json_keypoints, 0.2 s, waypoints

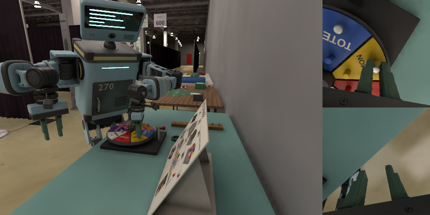R 419 -393 169, 0 0 -100, 13 -99 0, 32. L 448 -47 80, 1 0 -100, 77 -64 0, 12. Base. Camera 1120 -467 433, -74 62 -27, 64 77 0
{"right": {"points": [418.3, -392.9, 289.0, 415.6, -367.0, 169.0, 422.2, -419.0, 169.1]}, "left": {"points": [447.0, -46.4, 199.6, 459.7, -56.7, 79.7, 435.5, -36.3, 79.5]}, "base": [0.0, 0.0, 0.000]}

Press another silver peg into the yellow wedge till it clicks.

{"right": {"points": [417.8, -392.9, 289.5, 415.1, -366.2, 169.6, 421.8, -418.3, 169.3]}, "left": {"points": [446.3, -44.8, 183.6, 453.8, -51.5, 63.6, 438.3, -38.9, 63.6]}, "base": [0.0, 0.2, -0.001]}
